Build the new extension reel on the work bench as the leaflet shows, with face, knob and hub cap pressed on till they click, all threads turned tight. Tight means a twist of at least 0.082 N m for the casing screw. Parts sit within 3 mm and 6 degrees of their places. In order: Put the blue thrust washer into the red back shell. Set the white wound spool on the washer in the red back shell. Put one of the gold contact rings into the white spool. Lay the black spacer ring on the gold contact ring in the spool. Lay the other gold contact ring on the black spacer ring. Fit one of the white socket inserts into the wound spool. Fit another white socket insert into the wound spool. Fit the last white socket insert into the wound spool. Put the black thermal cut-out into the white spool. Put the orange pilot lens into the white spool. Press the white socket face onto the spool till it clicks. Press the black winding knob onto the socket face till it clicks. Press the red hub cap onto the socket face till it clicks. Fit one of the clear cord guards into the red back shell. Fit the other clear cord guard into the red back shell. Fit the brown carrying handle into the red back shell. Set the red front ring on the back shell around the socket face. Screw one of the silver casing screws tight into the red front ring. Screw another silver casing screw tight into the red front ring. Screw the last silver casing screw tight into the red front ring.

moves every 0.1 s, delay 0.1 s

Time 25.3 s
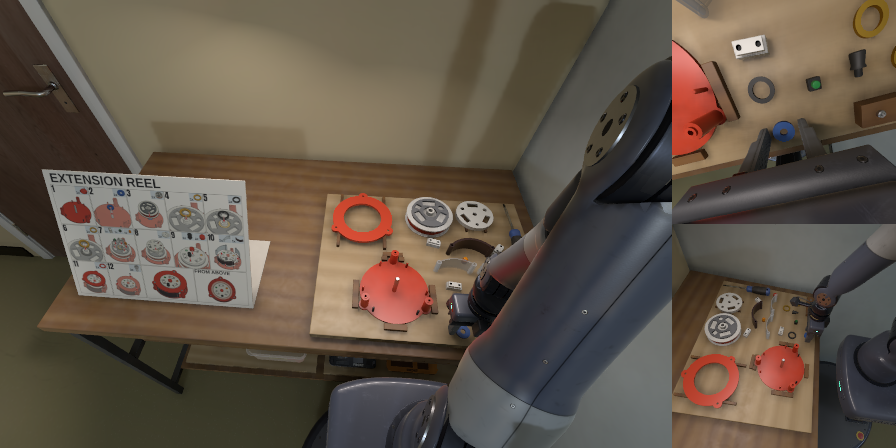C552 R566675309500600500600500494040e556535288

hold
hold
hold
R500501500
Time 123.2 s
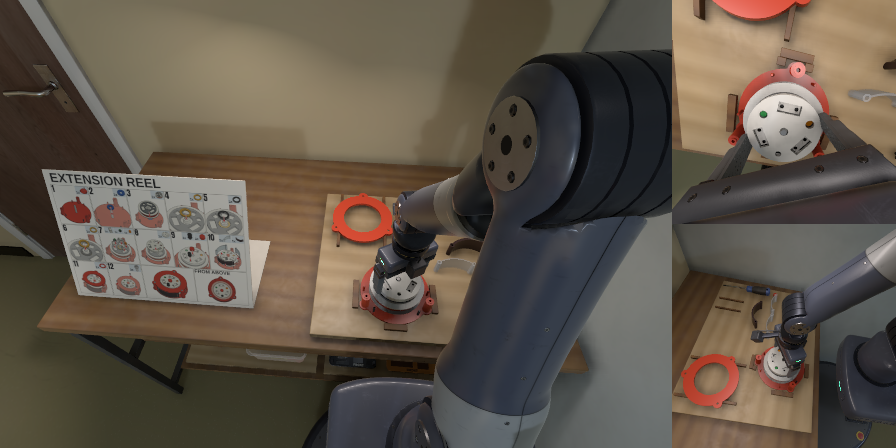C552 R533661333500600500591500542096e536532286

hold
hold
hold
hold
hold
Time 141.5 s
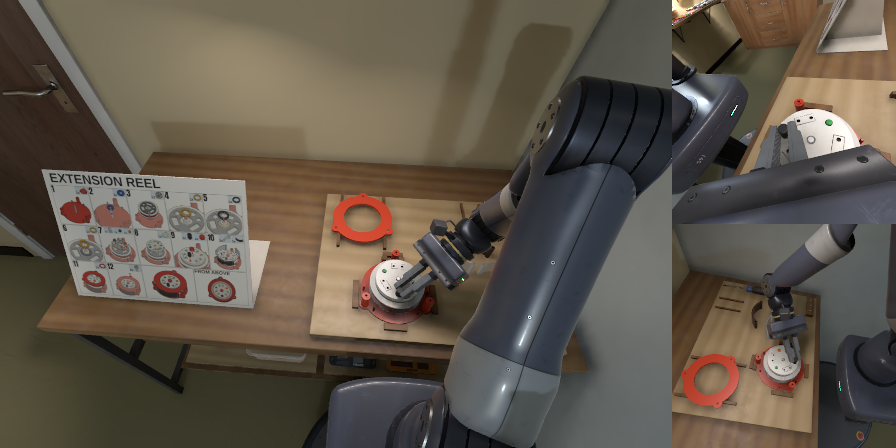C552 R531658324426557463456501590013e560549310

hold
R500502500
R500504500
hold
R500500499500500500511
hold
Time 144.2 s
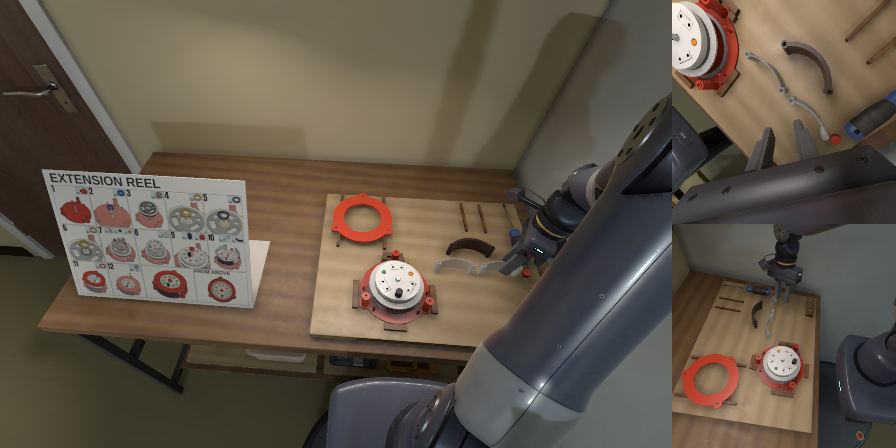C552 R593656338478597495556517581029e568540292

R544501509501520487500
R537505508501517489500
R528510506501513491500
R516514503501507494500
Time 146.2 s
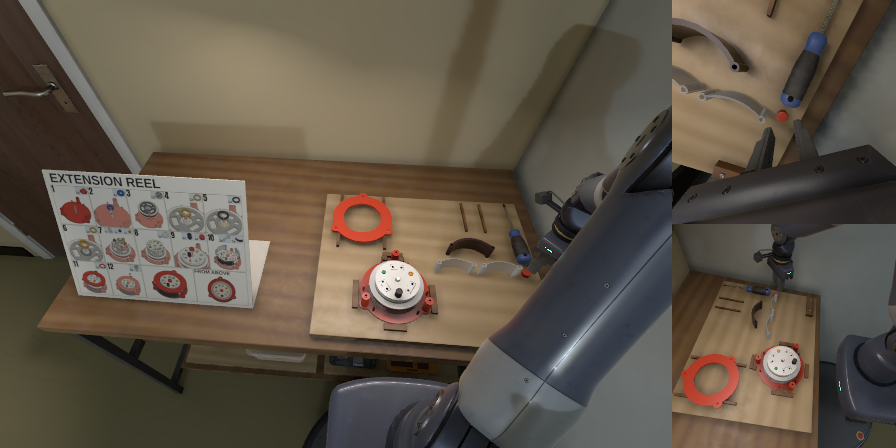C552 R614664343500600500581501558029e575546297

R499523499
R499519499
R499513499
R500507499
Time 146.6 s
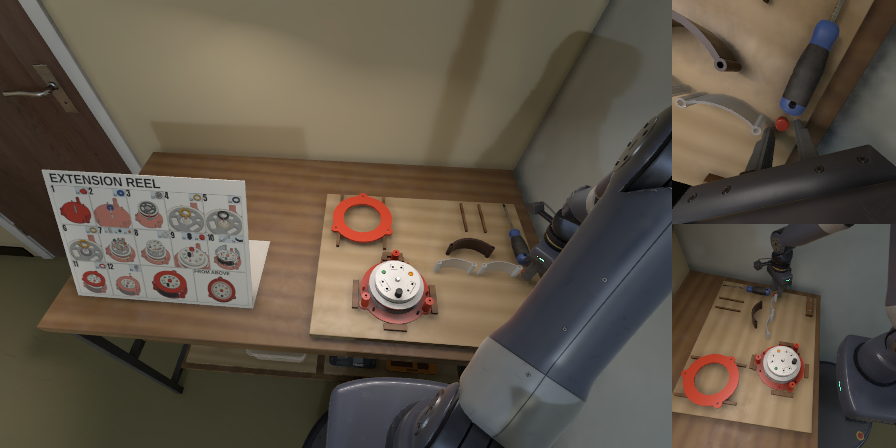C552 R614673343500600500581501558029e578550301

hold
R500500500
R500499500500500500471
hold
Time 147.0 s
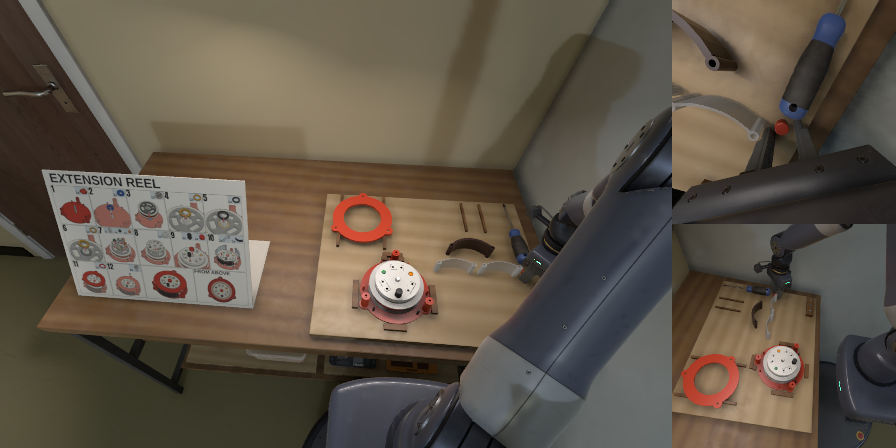C552 R614675343500600500581501558029e579551302

hold
hold
hold
hold
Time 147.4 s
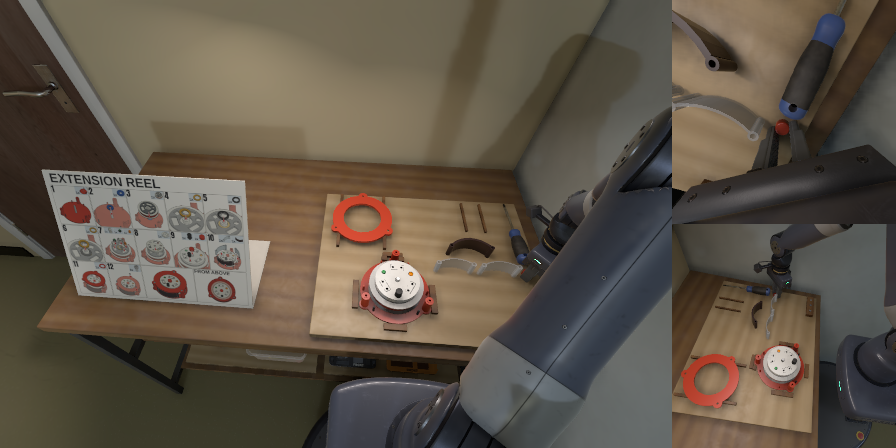C552 R614675343500600500581501558018e579551302

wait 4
R499500499
hold
hold
R499488499
R499476499
R498466499
R495461499
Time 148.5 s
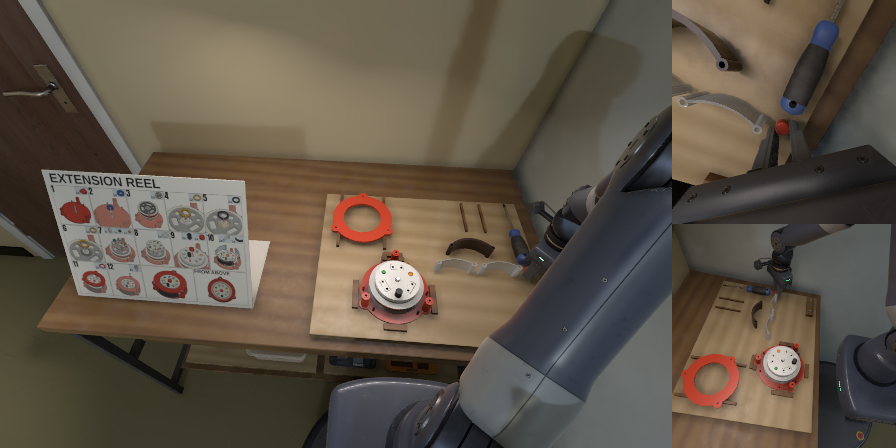C552 R614670343500600500581501558018e577549299

R484465497
R470475495500502500500
R457487494500503500500
R448496493500503500500
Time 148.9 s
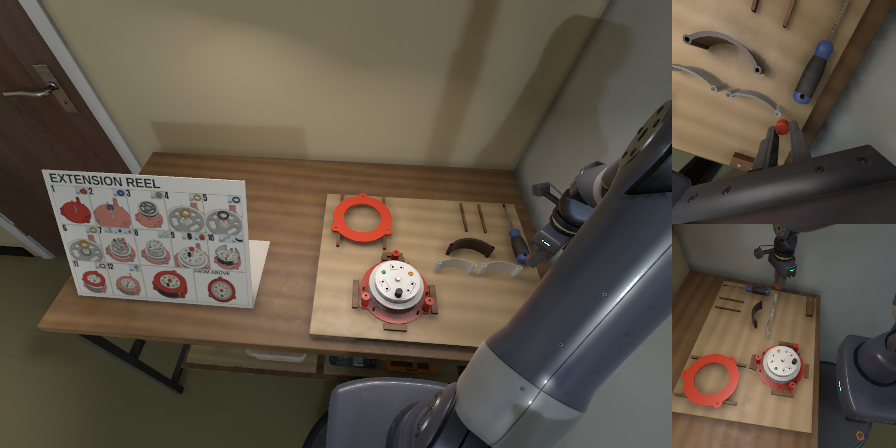C552 R607656342500600500582500557018e568540292

R444499492500503501500
R444499491500504501500
R443500491500504501500
R444500492500503501500
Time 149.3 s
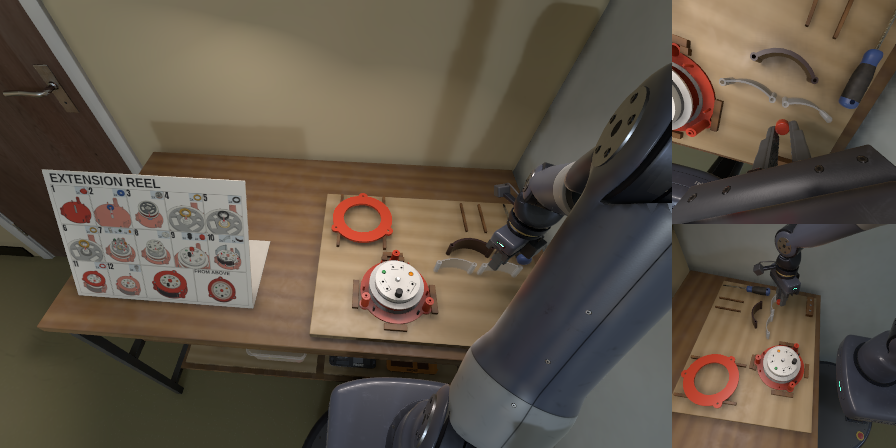C552 R583655339500600500585500553018e556534287

R444500492500503501500
R443500491500504501500
R443499491500504500500
R444499492500503500500
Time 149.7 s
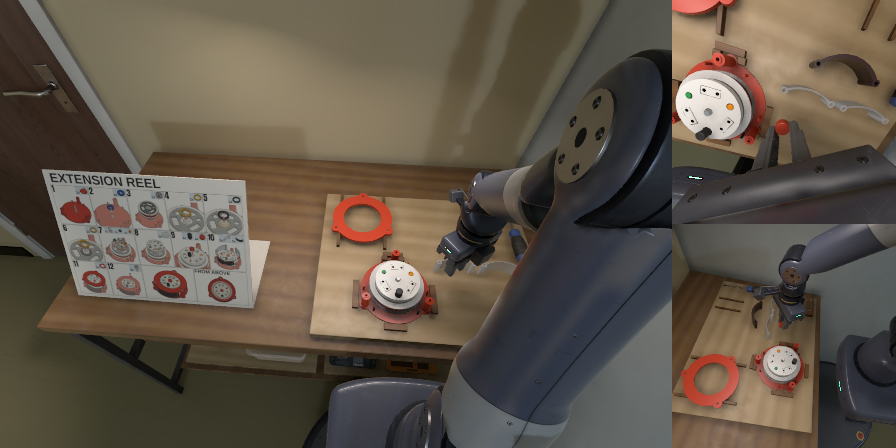C552 R559655335500600500588500548018e545531282

R451500493500503501500
R460501494
R473505497500502501500
R485509499
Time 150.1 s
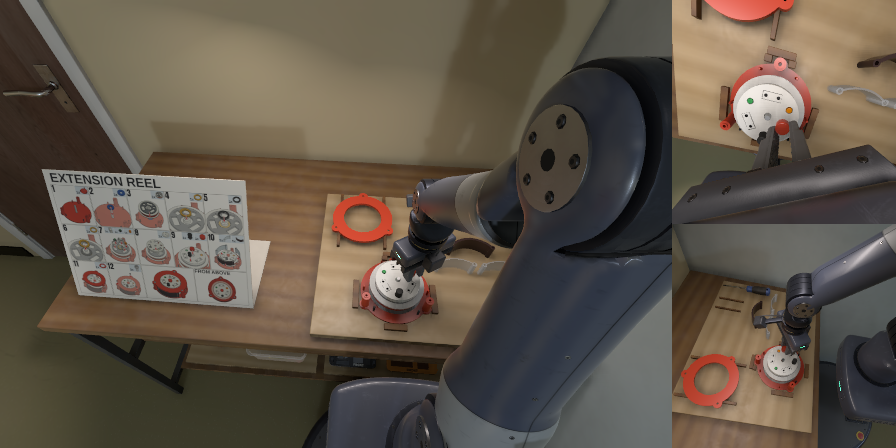C552 R537655332501600500589499545018e538530279

R494509499
R499506499
hold
hold
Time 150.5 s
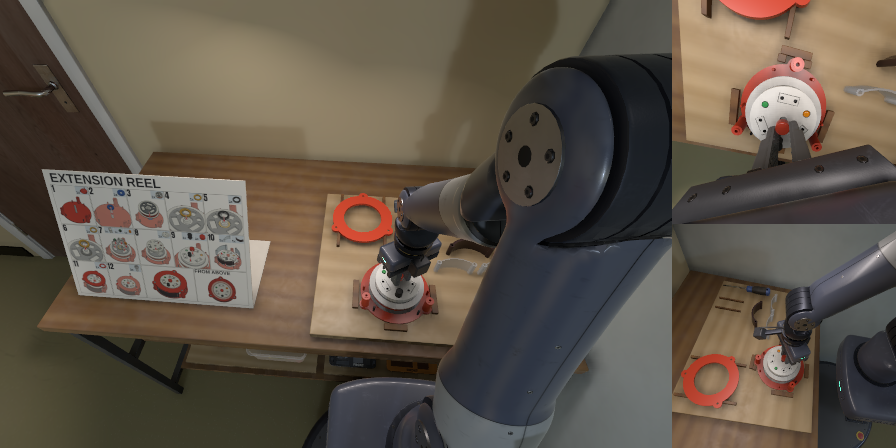C552 R533658331500600500590500543018e536531282

hold
hold
hold
R500500500
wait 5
R501500500
hold
hold
hold
R501500500
R502501500
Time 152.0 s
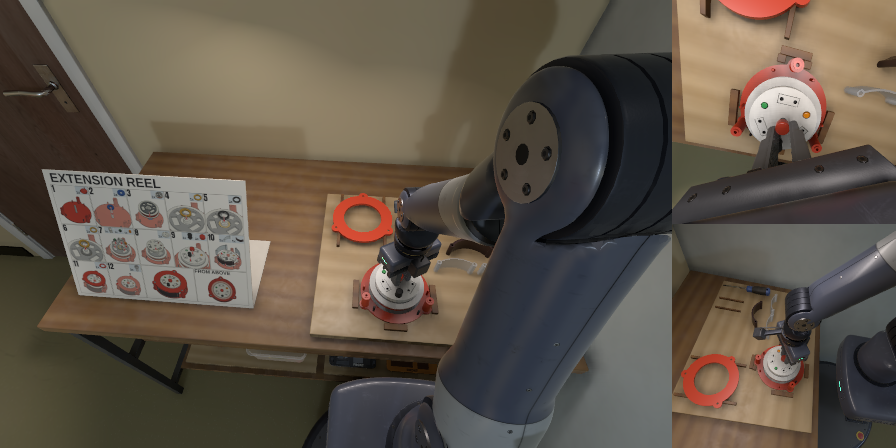C552 R533658332500600500590500543018e536531283

hold
R501501500
R500503500
R500504500
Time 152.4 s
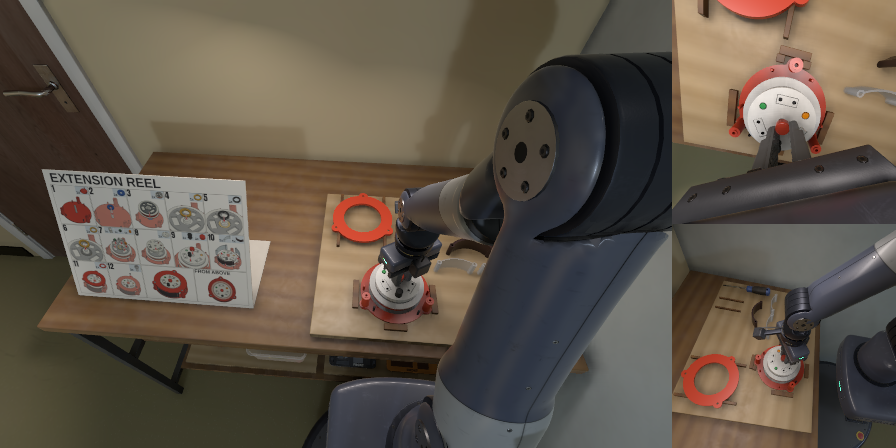C552 R534659332500600499590500543018e537531283

R501504499
R501503499
hold
hold
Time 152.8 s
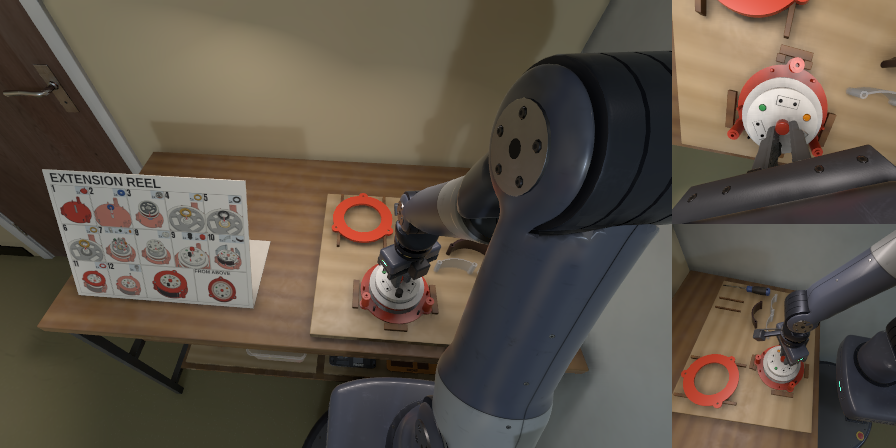C552 R534661332500600500590500543018e537532285

R501505500
R501509499
R501513499
R501516499
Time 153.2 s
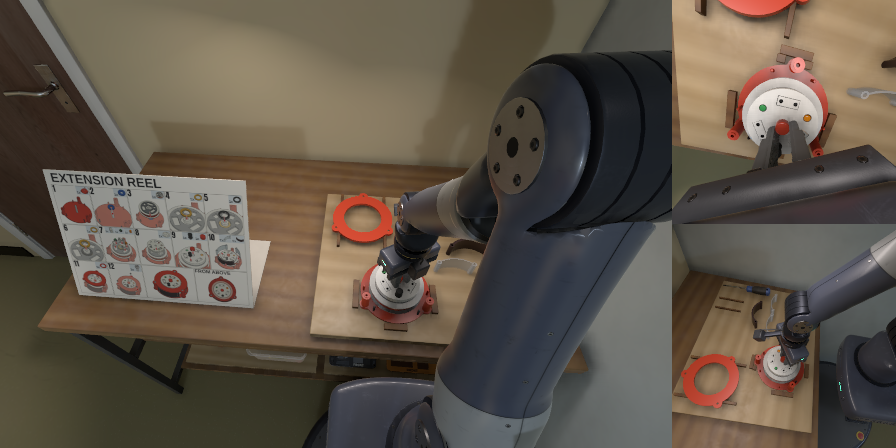C552 R534661332500600500590500544018e536532286

R501516499
R502514499
R502509499
R502504499
R501500499
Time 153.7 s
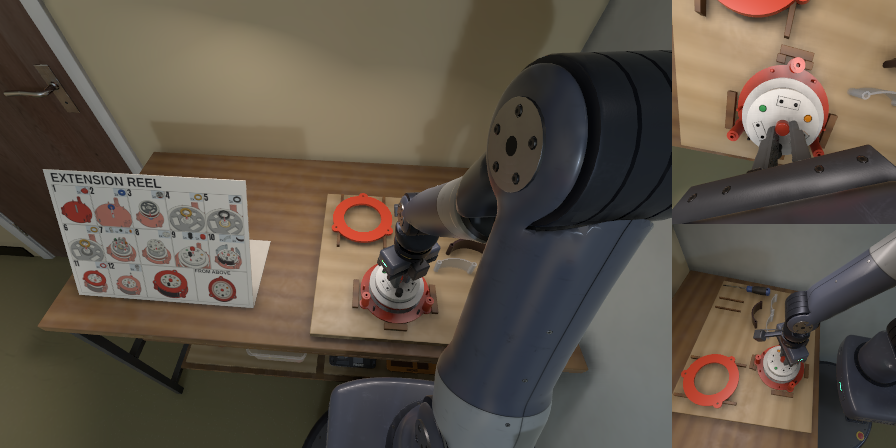C552 R534661332500600500590500543018e537532286

R501497499
R501495499
R501493500
hold
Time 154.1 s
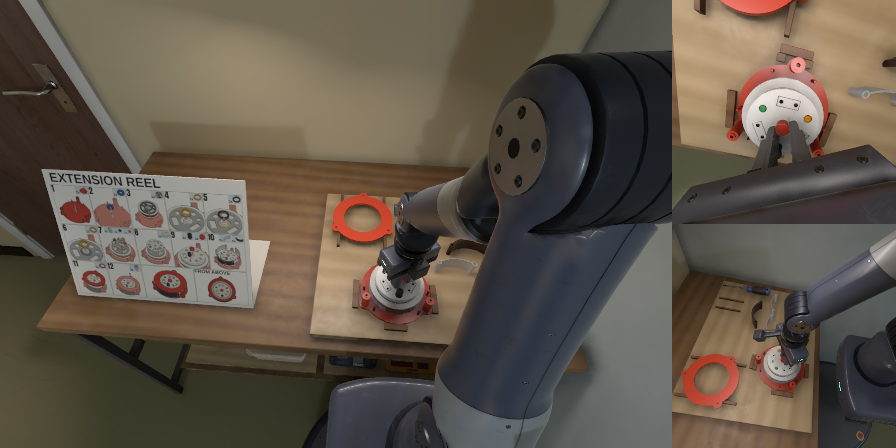C552 R534661332500600499590500543018e536532285

hold
hold
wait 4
R501501500
R501503499
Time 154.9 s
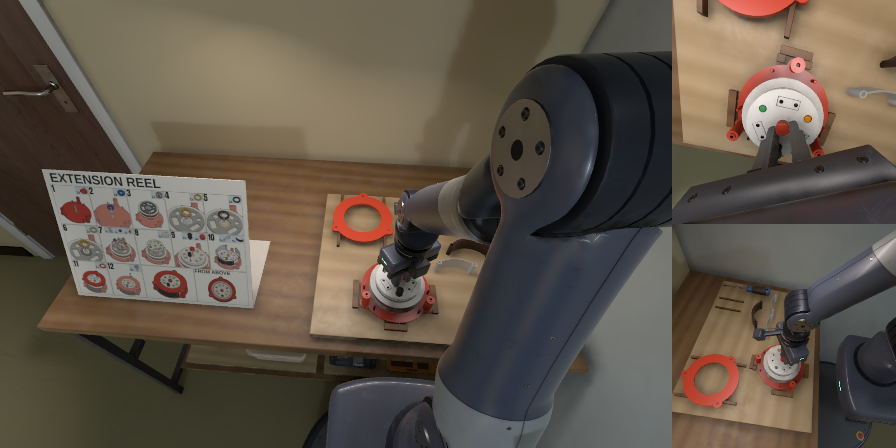C552 R534660332500600499590500543018e537531284

R501503499
R501502499
R501499500
R501500500500500500510
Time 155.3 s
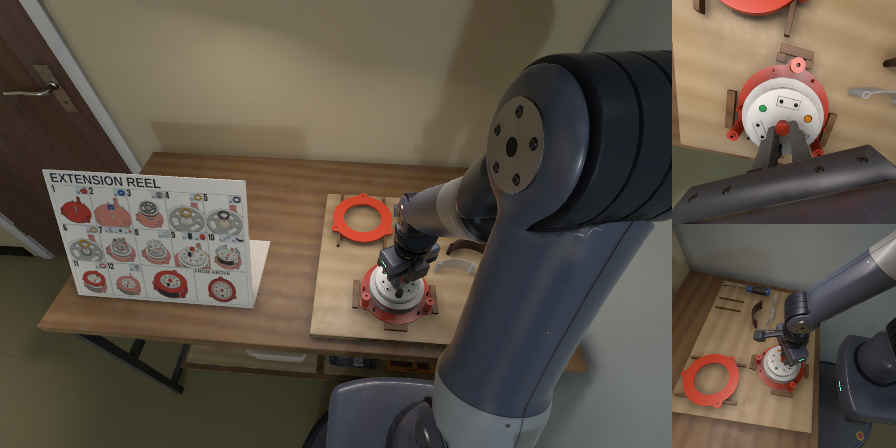C552 R534661332500600500590500543018e536532286

R501500500500500500509
hold
hold
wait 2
R501489500
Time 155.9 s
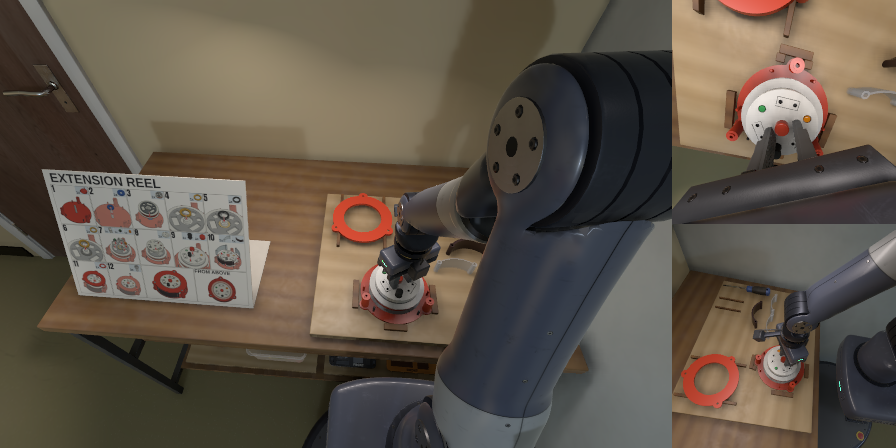C552 R534661332500600500590500543027e536532286

R503479501500498500500
R511480504500491500500
R520486509500483500489
R529494514500477500500
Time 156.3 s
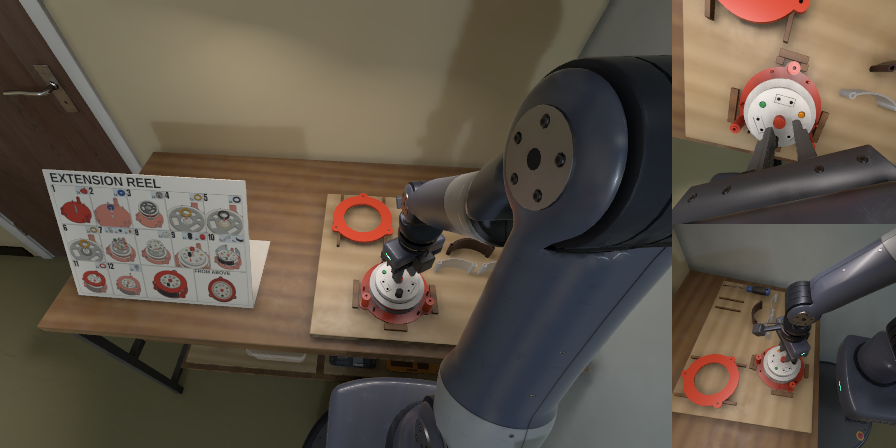C552 R536655333500600500587500549027e538530280

R535499516500472500500
R537501517500470500500
R537502518500469499500
R537502518501469499500
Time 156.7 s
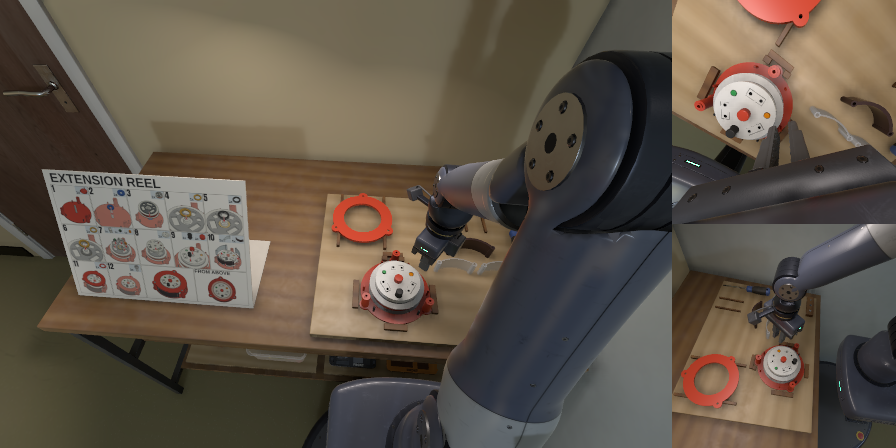C552 R550654340499600499562501579016e542531284

R536501517501470500500
R532501515500473500500
R526503512500478499500
R516508508501486499500
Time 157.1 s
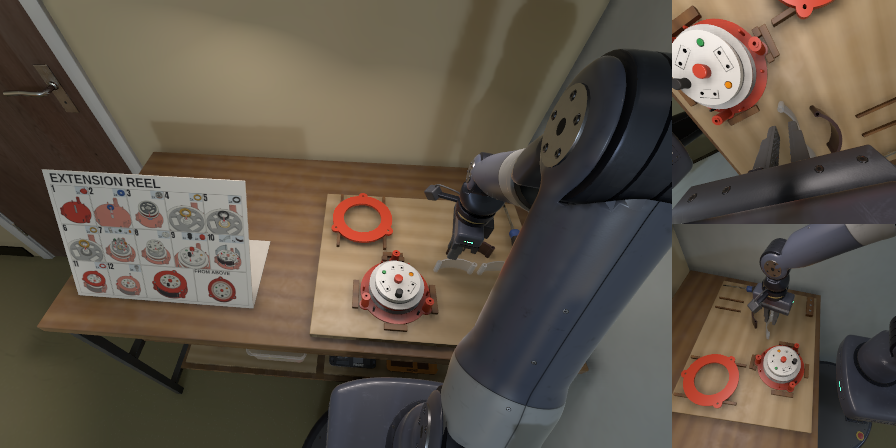C552 R565655347499600499522501598016e549535291

R509512504501492500500
R504511501500497500500
R501507500
hold
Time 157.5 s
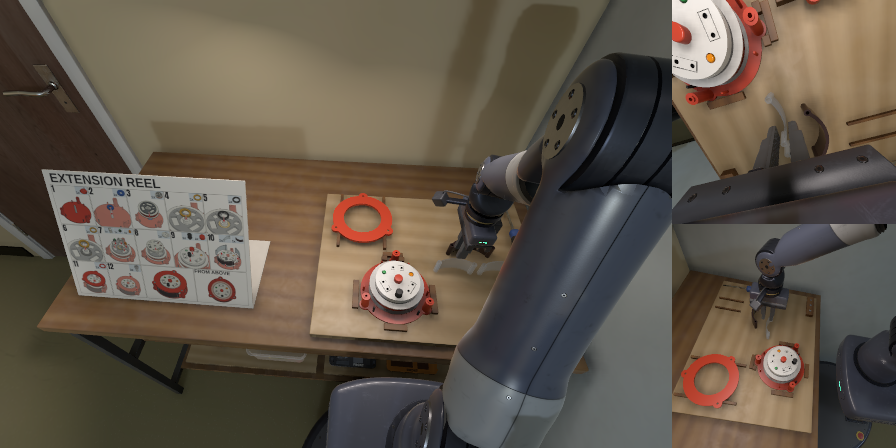C552 R570659349499600500507501600016e552537295

hold
hold
hold
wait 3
R500508499
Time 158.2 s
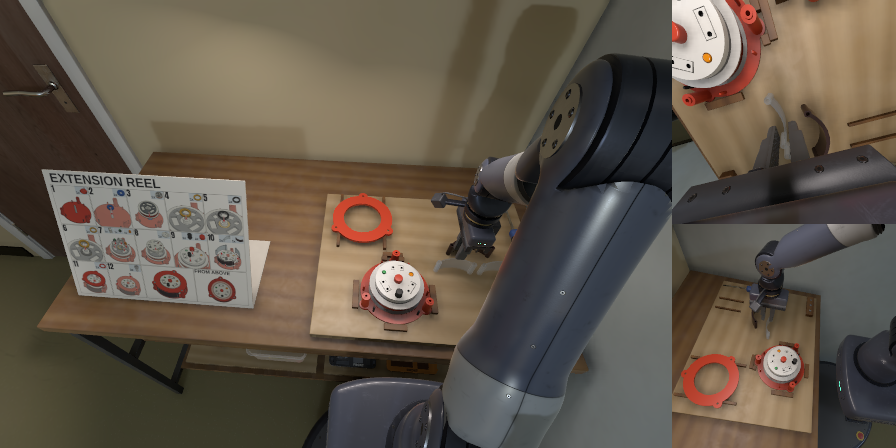C552 R570660350499600500508500600016e552538296

R500515499
R500515499
R500511499
R500508499
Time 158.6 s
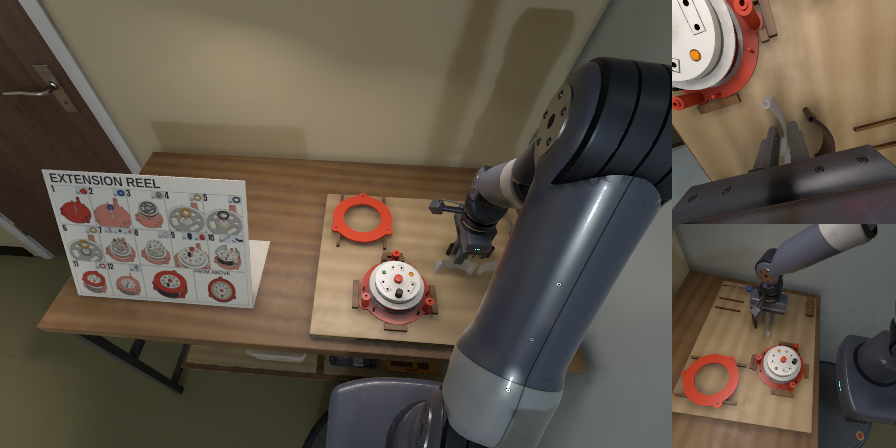C552 R570665349499600499508501600016e553540299

R500505500
hold
hold
R501499499500500500484
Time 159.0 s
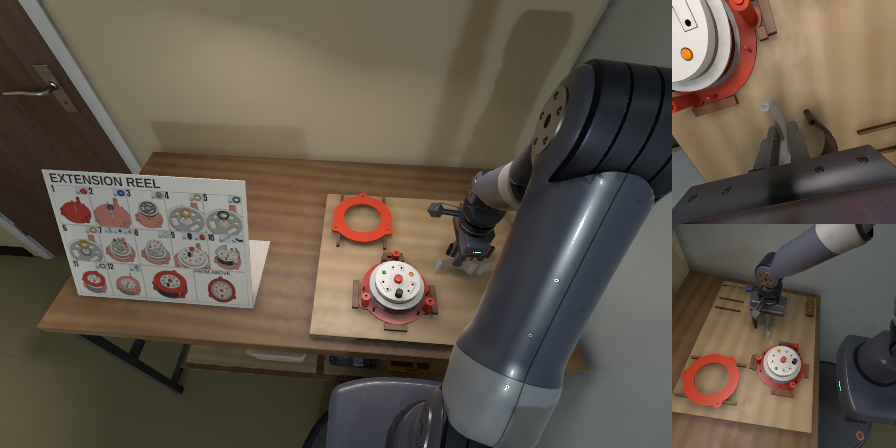C552 R570667349499600500508501600016e554541301

hold
hold
hold
hold
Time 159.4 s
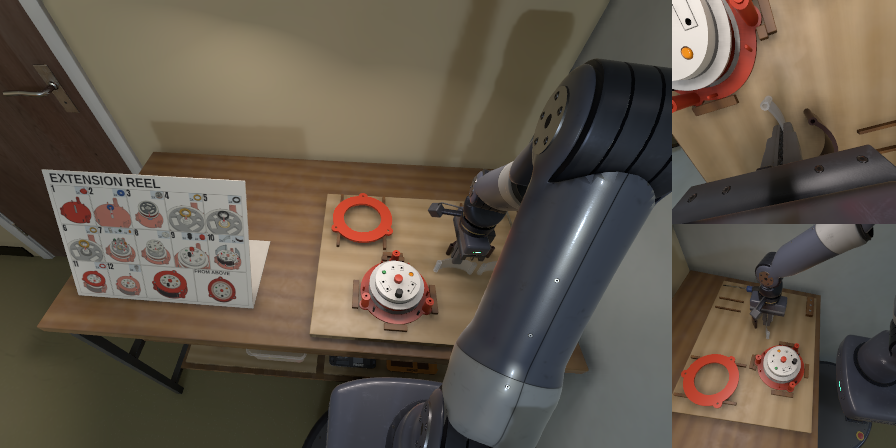C552 R570667349499600499508501600002e554541301

hold
R500490499
R499479499500502500500
R495471498500507500500
R491471495500513500500
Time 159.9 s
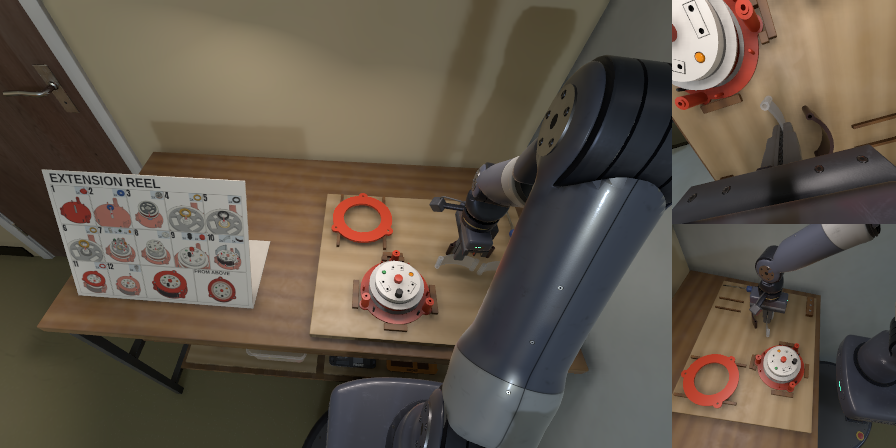C552 R569661349499600500510501599002e553539298

R485481492500522500500
R480493491500529500500
R477498491500533500500
R476499489500535501500
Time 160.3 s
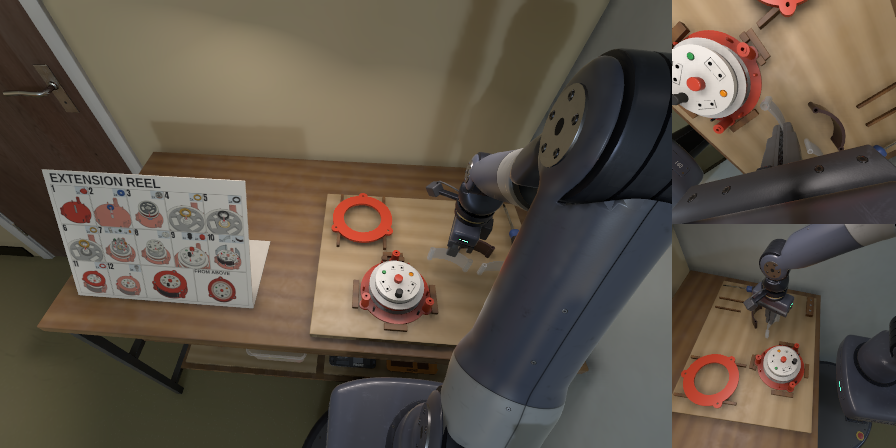C552 R562654346500600500545500590002e548534290

R477500489500535501500
R478501490500533500500
R482503492500528500500
R486506493500522501500
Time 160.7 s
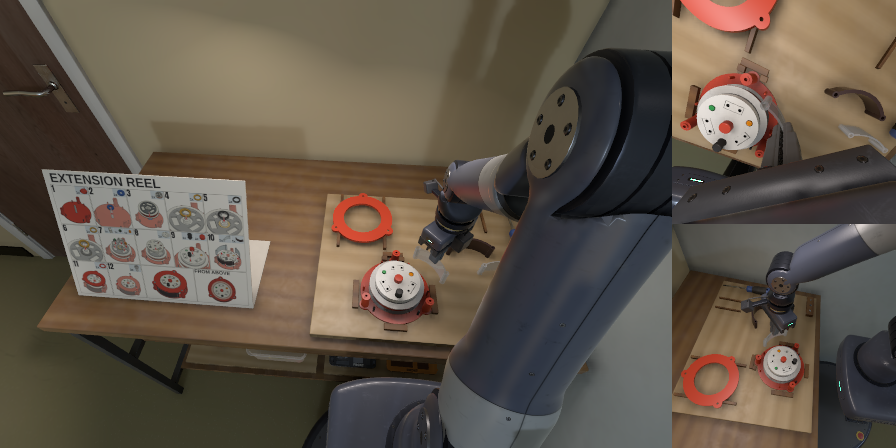C552 R552655342501600500582499557002e544533287

R492511496500513501500
R497514498499505500500
R500511499
R500506500
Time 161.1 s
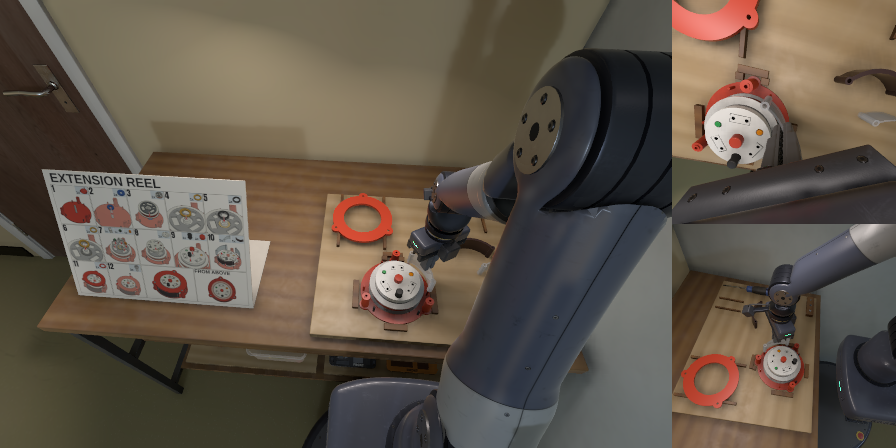C552 R549660341500600499591500542002e543533289

hold
hold
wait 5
R501501499501500500500
R501503499
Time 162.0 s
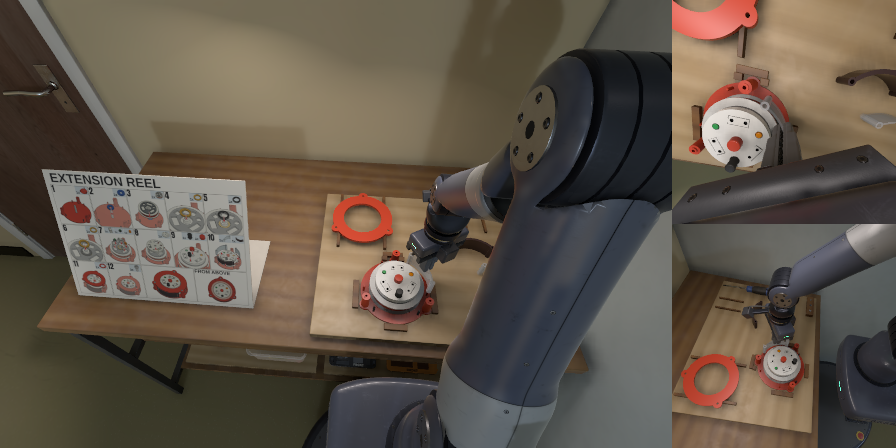C552 R549661341500600499591500542002e543534291

R500504499
R500505499
R500505500
R500504500
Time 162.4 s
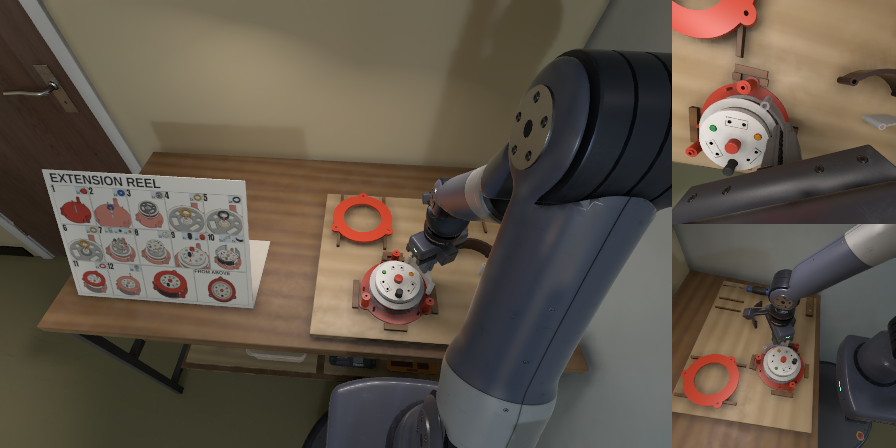C552 R549662341500600500591500542002e543535292

hold
hold
hold
R501503499
R501505499
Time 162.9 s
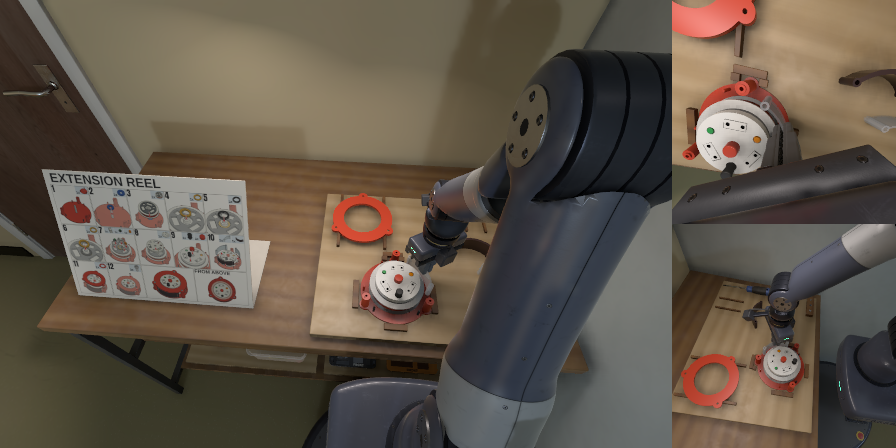C552 R549663341500600500591500542002e543535293

R500505499
R500503500
hold
R501500499500500500510
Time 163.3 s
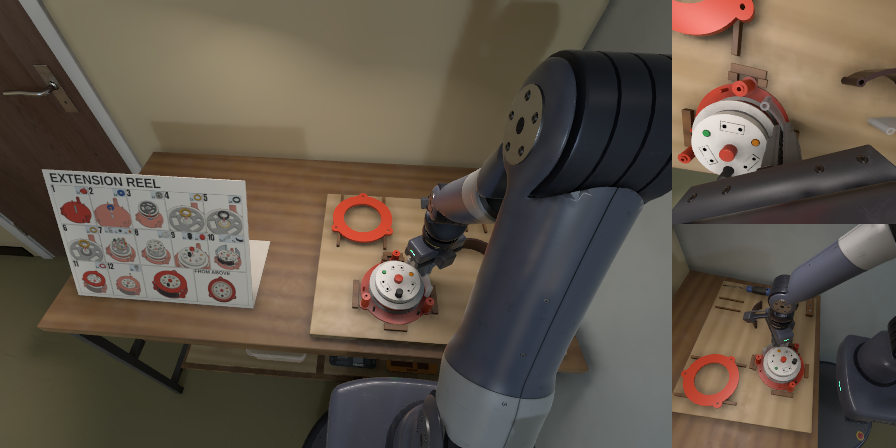C552 R549666341500600500591500542002e543536294

hold
hold
R500500500
hold
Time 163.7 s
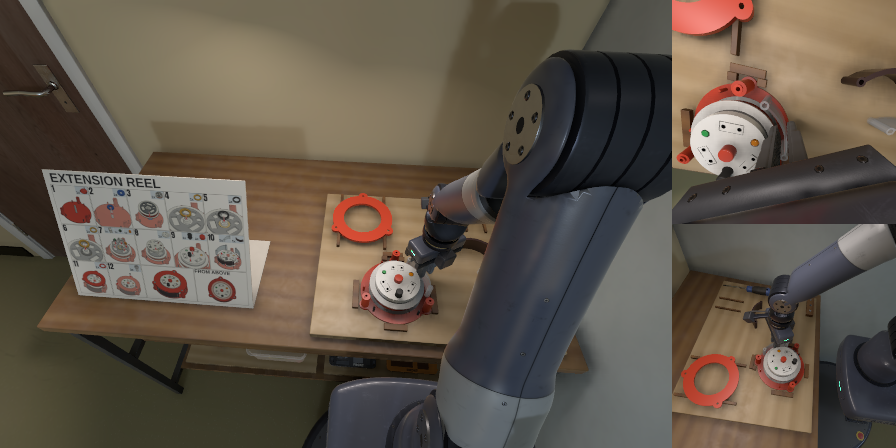C552 R549666341500600500591500542012e543536295

hold
hold
R501489499
R505479500500497500503
R515481502500491500500
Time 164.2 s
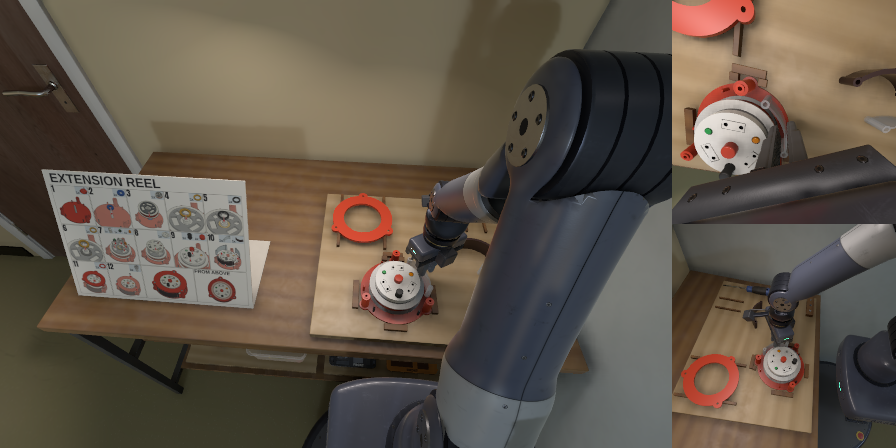C552 R550663340500600500590500543012e543535293

R525489503500484500500
R536494505500477500500
R542497506500473500500
R545498507500471500500
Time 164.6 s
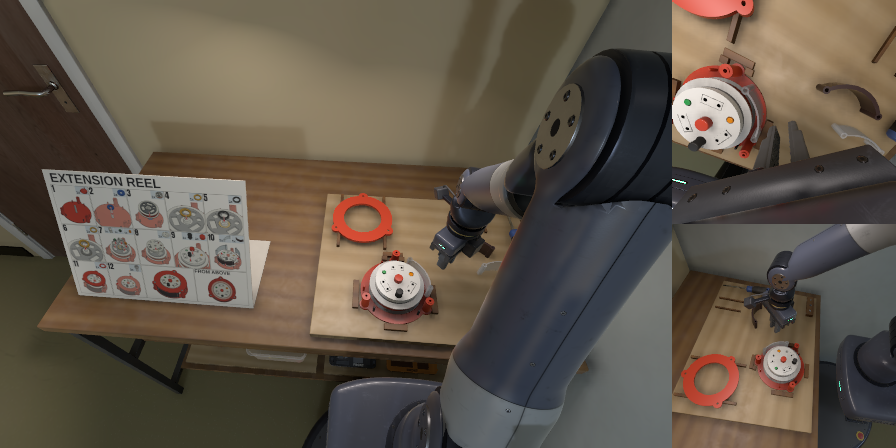C552 R562658342500600500575500566015e547534290

R545498506500471500500
R545498506500470499500
R544498506501471499500
R540498505500473499500
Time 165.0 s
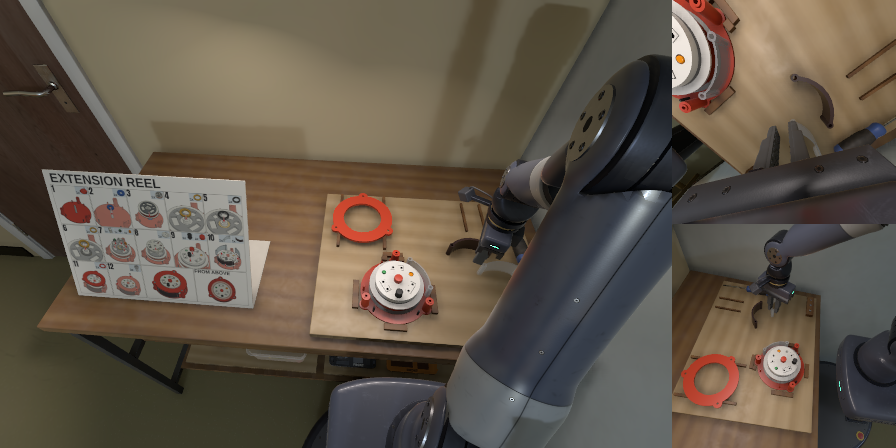C552 R581657345499600500540501592015e556537293

R535499504500477499500
R525502503500484500500
R515505502500490500500
R507506501500495499500
